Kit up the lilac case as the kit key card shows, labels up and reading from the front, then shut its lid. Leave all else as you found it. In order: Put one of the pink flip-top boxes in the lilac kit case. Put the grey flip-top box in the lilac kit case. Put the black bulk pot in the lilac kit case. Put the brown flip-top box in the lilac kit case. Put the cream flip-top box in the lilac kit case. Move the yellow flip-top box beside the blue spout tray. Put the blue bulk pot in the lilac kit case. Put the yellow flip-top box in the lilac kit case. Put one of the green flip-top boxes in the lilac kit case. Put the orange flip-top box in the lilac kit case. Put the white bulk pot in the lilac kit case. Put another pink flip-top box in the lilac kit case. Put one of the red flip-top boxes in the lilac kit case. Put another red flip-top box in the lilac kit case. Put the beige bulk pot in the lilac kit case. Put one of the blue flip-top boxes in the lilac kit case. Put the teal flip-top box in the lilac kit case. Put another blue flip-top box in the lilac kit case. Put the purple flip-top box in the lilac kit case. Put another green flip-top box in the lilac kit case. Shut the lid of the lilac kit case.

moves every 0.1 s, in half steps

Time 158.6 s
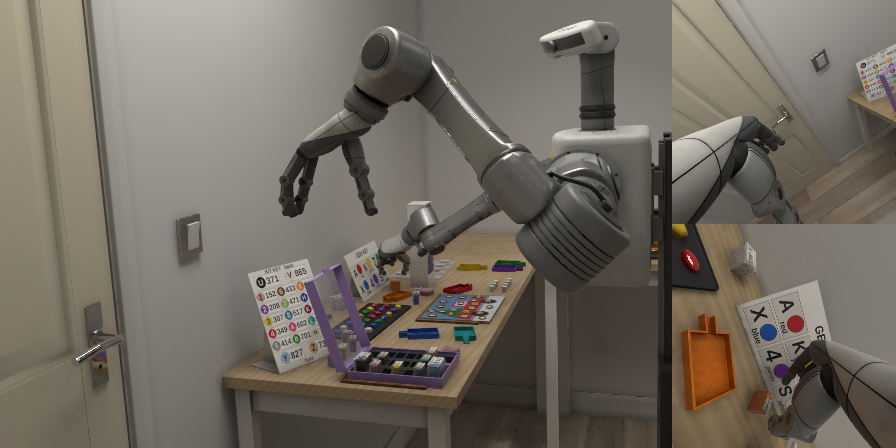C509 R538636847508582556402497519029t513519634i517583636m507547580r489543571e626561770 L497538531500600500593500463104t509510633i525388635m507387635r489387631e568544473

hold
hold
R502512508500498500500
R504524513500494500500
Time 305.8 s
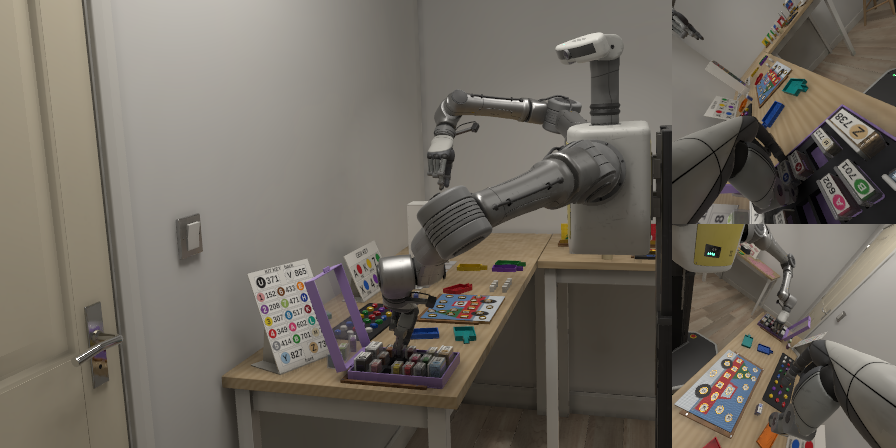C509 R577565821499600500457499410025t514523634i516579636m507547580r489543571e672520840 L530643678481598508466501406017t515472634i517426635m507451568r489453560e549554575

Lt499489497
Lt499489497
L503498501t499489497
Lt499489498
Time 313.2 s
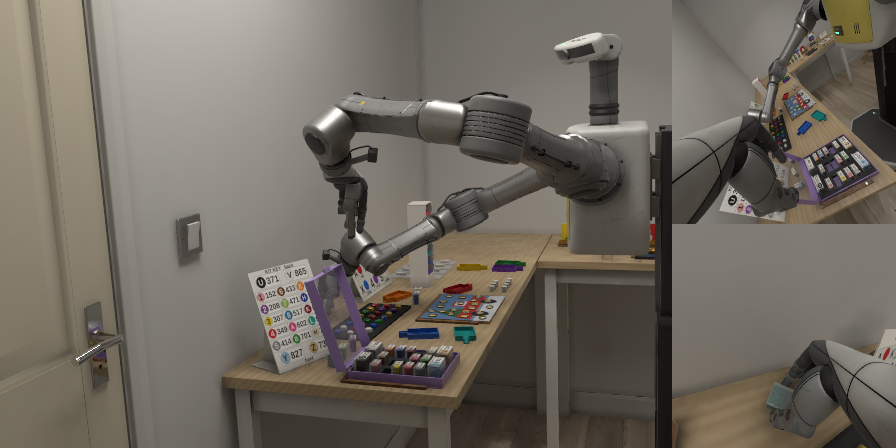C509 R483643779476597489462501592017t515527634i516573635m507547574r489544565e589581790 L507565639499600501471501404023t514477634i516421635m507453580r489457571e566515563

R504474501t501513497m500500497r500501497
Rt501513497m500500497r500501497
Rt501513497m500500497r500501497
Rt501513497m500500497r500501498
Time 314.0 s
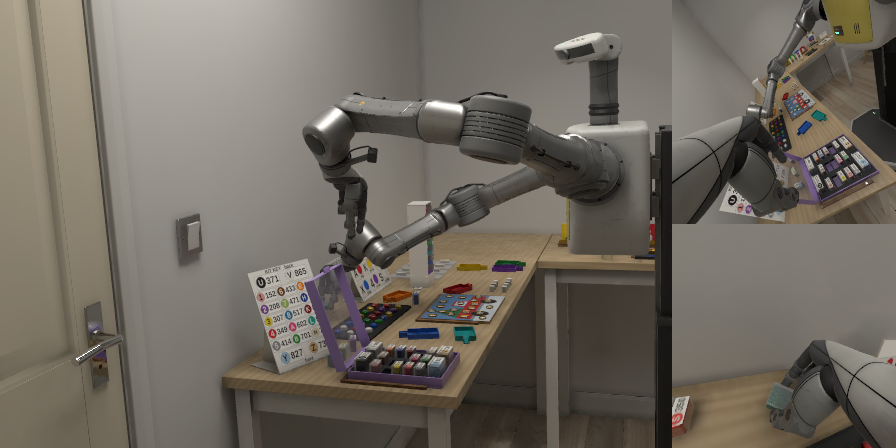C509 R485640776478597487452501588018t515527634i516573635m507548568r489546561e591579796 L507565639499600501471501404023t514477634i516421635m507453580r489457571e566515563

R543490458497442499500t500513497e535490554
R547492451497436499500t500513497e534484552
R548494446497434499500t500513497e530480547
R549494444497434499500t500513497
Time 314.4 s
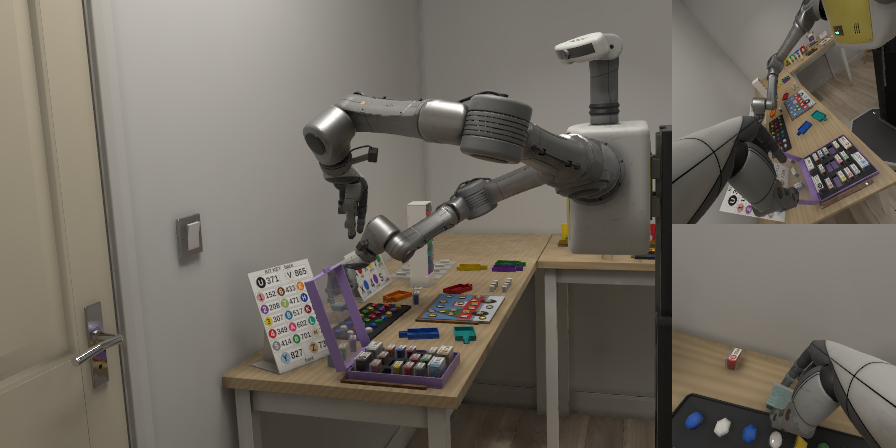C509 R496638764489597477415502553018t515527634i516573635m507548568r489547560e599576807 L507565639499600501471501404023t514477634i516421635m507453580r489457571e566515563

R549496444497434499500t500513497
R550496441497434497500t500513497
R550496441497432499500t500513497
R552494441497432499500t500513497e494454515
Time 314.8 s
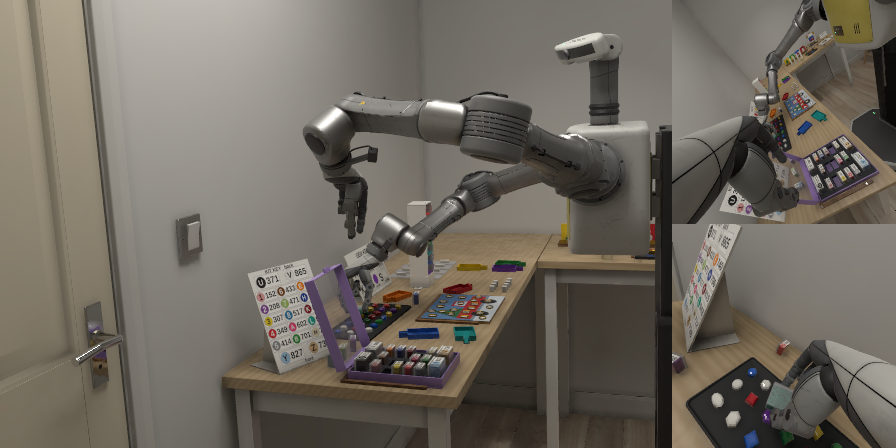C509 R507638752502597475400503507018t515527634i516573635m507548568r489547560e603571814 L507565639499600501471501404023t514477634i516421635m507453580r489457571e566515563

R552496439497434499500t500513497e483446506
R552496439499434498500t500513497
R552496439499434498500t500513497
R551496437497434499500t500513497
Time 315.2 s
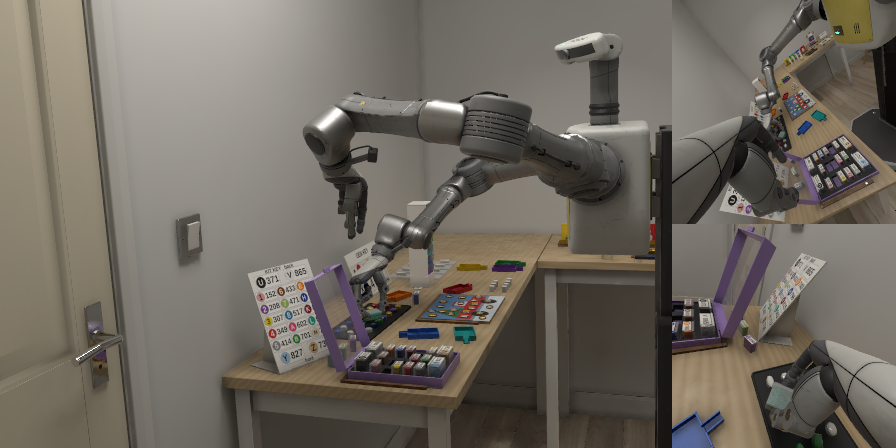C509 R517638739514597478408504460018t515527634i516573635m507548568r489547560e599559814 L507565639499600501471501404023t514477634i516421635m507453580r489457571e566515563

R551496437498432501500t500513497
R553498436500432500500t500513497
R553498436500434500500t500513497
R554498434499434498500t499513497
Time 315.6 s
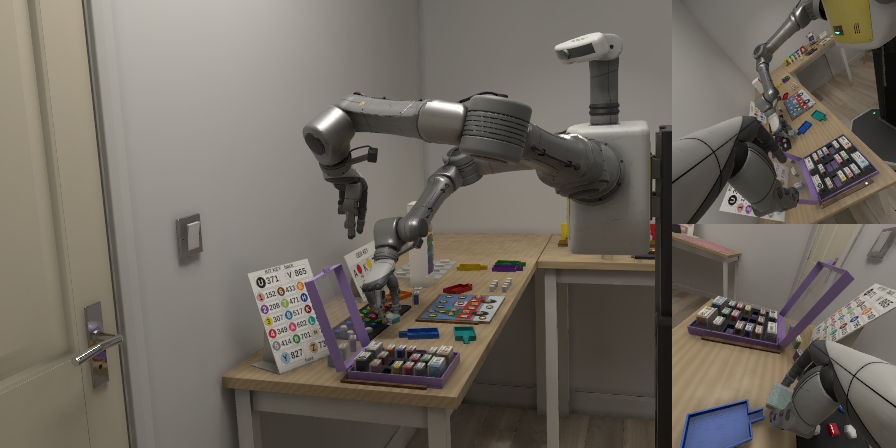C509 R528638726522597487438504422018t515527634i516573635m507548568r489547560e591550808 L507565639499600501471501404023t514477634i516421635m507453580r489457571e566515563

R555498436499434498500t499513497
R555498436497434499500t499513497
R554500434497432499500t499513497
R553500436498434501500t499513497
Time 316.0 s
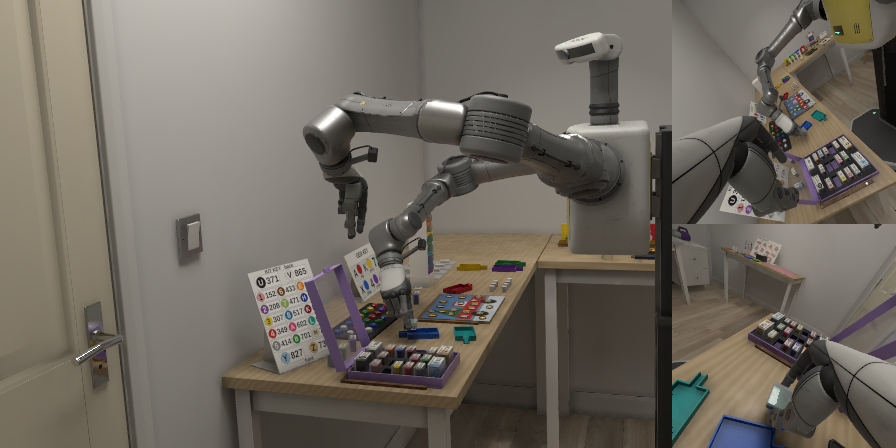C509 R539638712526597498482503402018t515527634i516573635m507548568r489547560e586557799 L507565639499600501471501404023t514477634i516421635m507453580r489457571e566515563

R551502437498436501500t499513497
R545502445497442499500t499513497e468520435
R538504456499450498500t499513497
R529508467500462500500t499513497
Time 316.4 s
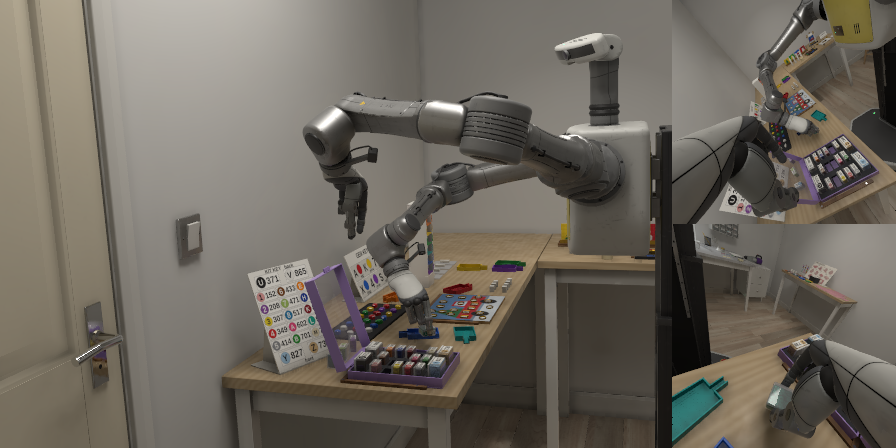C509 R548639702525597507522502403018t515527634i516573635m507548568r489547560e579561787 L507565639499600501471501404023t514477634i516421635m507453580r489457571e566515563

R522512476500474500500t499513497
R513508487499486498500t499513497
R508502498t499513497
Rt499513497
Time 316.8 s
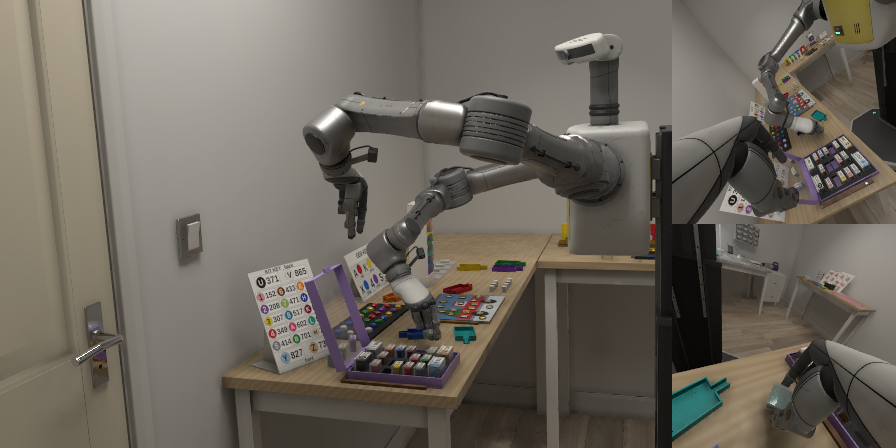C509 R550641699525596509531501405018t515527634i516573635m507548568r489547560e578564782 L507565639499600501471501404023t514477634i516421635m507453580r489457571e565515563

Rt499513497
R503500501t499513497
R501512502t499513497
R501524502t499513497
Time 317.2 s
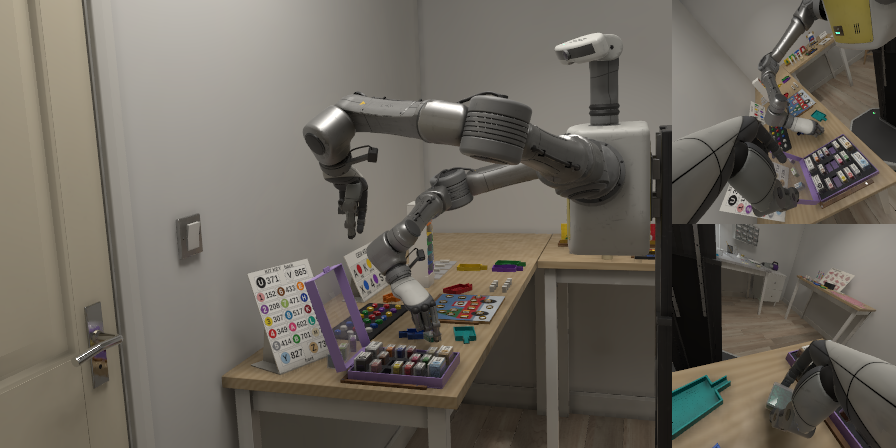C509 R550643699525596509531501405018t515527634i516573635m507548568r489547560e578564782 L507565639499600501471501404023t514477634i516421635m507453580r489457571e565515563

R503526501t499513497
R503520501t499513497
R503514501499500503500t499513497
R503508501t499513497
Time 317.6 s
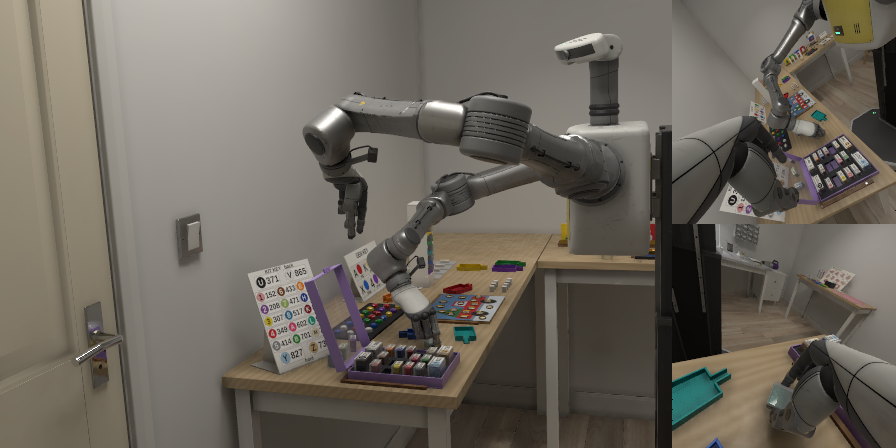C509 R550647699524597509531501405018t515527634i516573635m507548568r489547560e579568781 L507565639499600501471501404023t514477634i516421635m507453580r489457571e565515563

Rt498513497i502487497
R503500501t498513497
Rt498513497
Rt498513497
Rt499510498i502491498 Lt499503500i500498500
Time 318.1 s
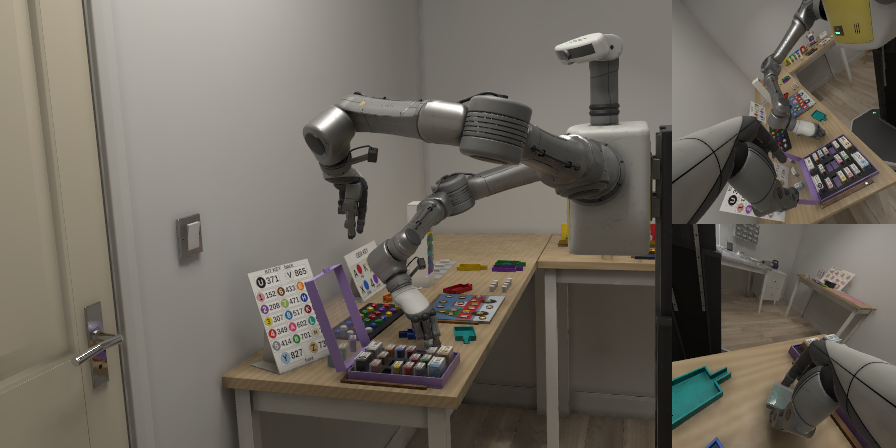C509 R550648700524597509531501405018t515527634i516573635m507548568r489547560e579568781 L507565639499600501471501404023t514477634i516421635m507453580r489457571e565515563

R503498501t500503499i501497499 Lt499504500i500496500
R503496501t500499500i500501500 Li500497500
hold
Rt500499500
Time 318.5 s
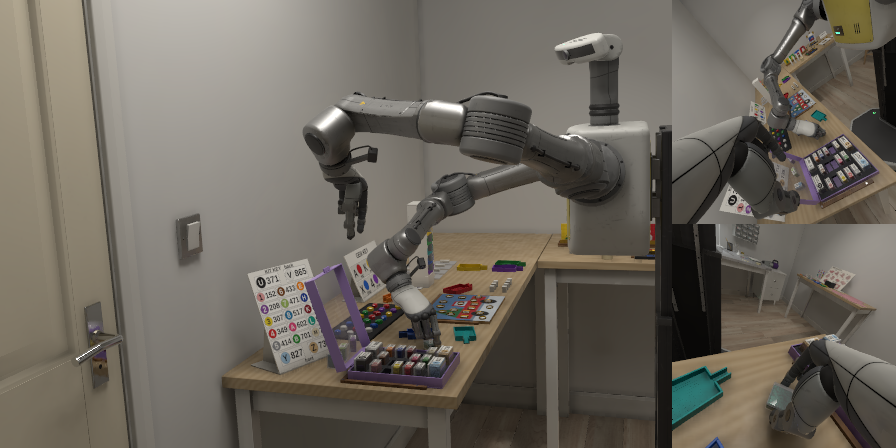C509 R550647700524597509531501405020t514525634i516575635m507548568r489547560e579568781 L507565639499600501471501404029t514480634i516418635m507453580r489457571e565515563

R504496499t500499500i500501500
R504494499t500497500i500503500
R503490501t499494500i500507500m500499504r500499503
R503482503m500499506r500499506e496486499 L506502504
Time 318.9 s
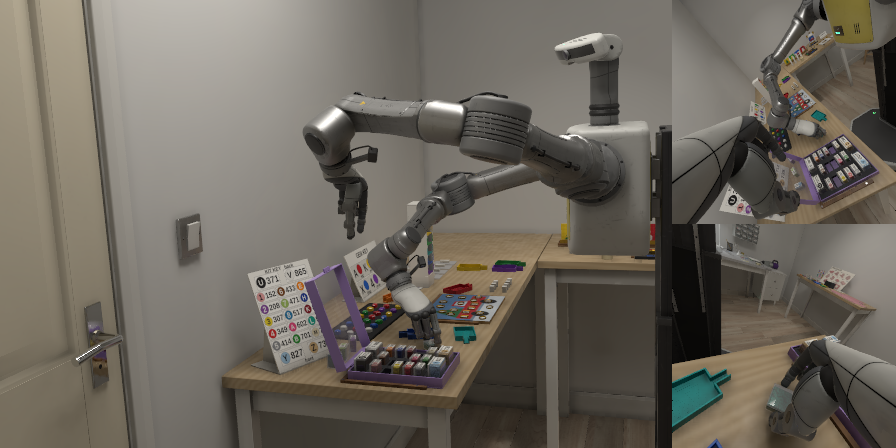C509 R550647699524597509531501405024t514523634i516578635m507548568r489547561e579568781 L507565639499600501471501404029t514480634i516418635m507453580r489457571e565515563

R504468505498502501500m500500506r500499506e496480508 L520518521501508504500
R508456512494504500500t500499500m499500507r500499506e507480527 L534540539503516510500
R521446546479514499500m499500506r500498505e540494584 L546562556507522515500
R534438579464526499500m500499505r500498504e580506634 L553576567510528518500
